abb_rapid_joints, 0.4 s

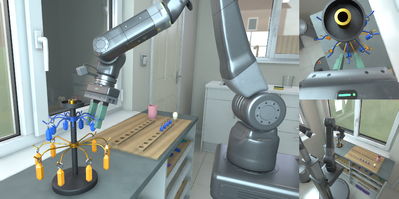R joints -22 32 88 20 48 -61, 535 187 175, 11 32 -94, 95 -32 0, 32. Torso joints 489. Base. Camera 153 710 381, 34 -92 -19, -93 -36 3
MoveAbsJ [-21.9,32.1,88.5,20.2,48.0,-61.4], vmax, fine, tool0;
g_MoveTo 32.3;
Set_torso [489.5];
Set_base [0.0,0.0,0.0];

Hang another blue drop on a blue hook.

MoveAbsJ [-21.7,31.8,88.4,20.1,48.3,-61.4], vmax, fine, tool0;
Set_base [0.0,0.1,0.0];
